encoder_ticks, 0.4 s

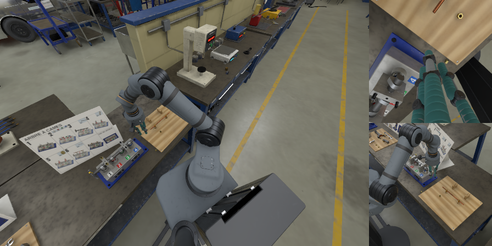R joints 42 -77 46 89 -13 52 9, 519 142 140, 0 1 -100, 21 -98 -1, 28. Torso joints 836. Base. Camera 2 131 850, 49 -30 -81, -52 -85 0
2524,1169,2574,3063,1900,2635,2155,28,836,0,0,2048

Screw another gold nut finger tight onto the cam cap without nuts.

2601,1221,2589,3123,1924,2552,1556,28,836,0,0,2048
